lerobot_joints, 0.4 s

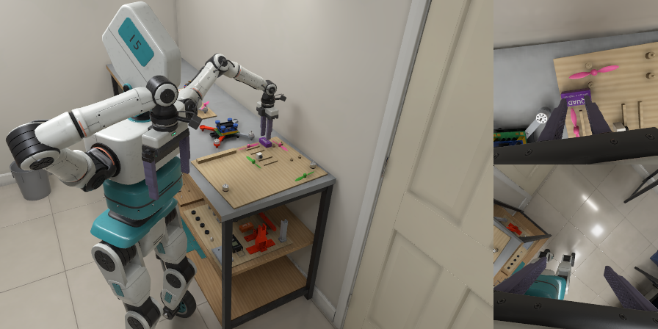R joints 155 42 -113 106 -39 102 -121, 318 -194 403, 0 0 -100, 0 -100 0, 128. L joints 20 111 -68 67 -48 60 8, 183 752 62, 0 0 -100, 86 -52 0, 38. Torso joints 395. Base. Camera 881 -875 1020, -37 75 -54, 89 46 3
{"right_j1.pos": 155.4, "right_j2.pos": 42.4, "right_j3.pos": -112.8, "right_j4.pos": 106.0, "right_j5.pos": -39.4, "right_j6.pos": 101.6, "right_j7.pos": -120.9, "right_grip.pos": 100, "left_j1.pos": 19.7, "left_j2.pos": 110.9, "left_j3.pos": -67.9, "left_j4.pos": 67.1, "left_j5.pos": -48.1, "left_j6.pos": 59.9, "left_j7.pos": 8.3, "left_grip.pos": 30, "t1.pos": 395.4, "forward.pos": 0.0, "left.pos": 0.0, "turn_left.pos": 0.0}

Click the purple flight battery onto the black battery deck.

{"right_j1.pos": 155.4, "right_j2.pos": 42.4, "right_j3.pos": -112.8, "right_j4.pos": 106.0, "right_j5.pos": -39.4, "right_j6.pos": 101.6, "right_j7.pos": -120.9, "right_grip.pos": 100, "left_j1.pos": 19.7, "left_j2.pos": 110.9, "left_j3.pos": -67.9, "left_j4.pos": 67.1, "left_j5.pos": -48.1, "left_j6.pos": 59.9, "left_j7.pos": 8.3, "left_grip.pos": 70, "t1.pos": 395.4, "forward.pos": 0.1, "left.pos": -0.1, "turn_left.pos": 0.0}
